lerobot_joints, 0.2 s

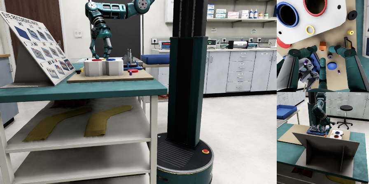R joints 37 36 55 36 -110 64, 477 -221 949, 0 0 -100, -8 -100 0, 38, tips 0 -27 152, 24 14 152, -23 13 152. Torso joints 836. Base. Camera 1155 508 1014, -78 -58 -26, -59 80 -1
{"j1.pos": 36.7, "j2.pos": 35.6, "j3.pos": 54.8, "j4.pos": 35.5, "j5.pos": -110.4, "j6.pos": 64.5, "grip.pos": 26, "thumb_x.pos": 0.0, "thumb_y.pos": -27.3, "thumb_z.pos": 152.4, "index_x.pos": 23.9, "index_y.pos": 13.8, "index_z.pos": 152.2, "middle_x.pos": -23.3, "middle_y.pos": 13.4, "middle_z.pos": 152.3, "t1.pos": 835.9, "forward.pos": 0.0, "left.pos": 0.0, "turn_left.pos": 0.0}

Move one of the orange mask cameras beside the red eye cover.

{"j1.pos": 36.7, "j2.pos": 36.6, "j3.pos": 49.0, "j4.pos": 34.4, "j5.pos": -106.7, "j6.pos": 61.2, "grip.pos": 26, "thumb_x.pos": 0.0, "thumb_y.pos": -27.3, "thumb_z.pos": 151.9, "index_x.pos": 23.9, "index_y.pos": 14.0, "index_z.pos": 152.1, "middle_x.pos": -23.2, "middle_y.pos": 13.2, "middle_z.pos": 152.2, "t1.pos": 835.9, "forward.pos": 0.3, "left.pos": 0.0, "turn_left.pos": 0.0}
